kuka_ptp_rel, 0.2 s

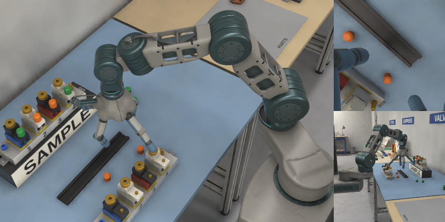R joints 35 -71 31 80 -1 69 129, 552 174 111, 0 0 -100, -3 -100 0, 87, tips 0 -51 158, 124 0 139, 0 55 158, -124 0 138. Torso joints 576. Base. Camera -19 742 1149, 37 -52 -77, -82 -57 0

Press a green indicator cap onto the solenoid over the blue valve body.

PTP_REL {A1 1.42, A2 3.37, A3 0.98, A4 -0.95, A5 1.10, A6 0.02, A7 -6.15}
GRIP(66.5)
SET_thumb({thumb_x 0.0, thumb_y 7.6, thumb_z 0.1})
SET_middle({middle_x 0.0, middle_y -7.1, middle_z 0.0})
